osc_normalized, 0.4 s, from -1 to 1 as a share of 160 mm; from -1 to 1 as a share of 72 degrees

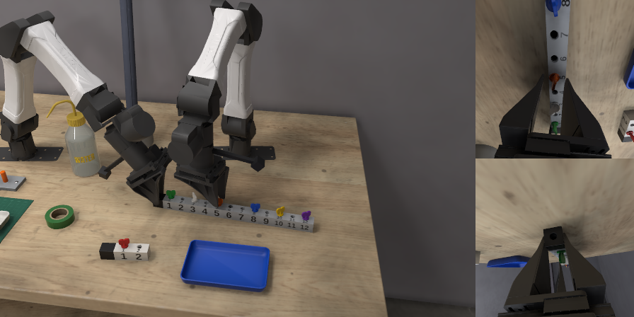R 279 94 20, 15 59 -79, -97 25 0, 25. L 313 244 43, 1 0 -100, 90 -45 1, 30. Camera 1117 256 710, -82 3 -57, 3 100 1

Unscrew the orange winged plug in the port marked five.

[0.000, 0.000, 0.000, 0.000, 0.000, 0.000, 0.62, 0.003, -0.001, -0.004, 0.000, 0.001, -0.005, 1.00]
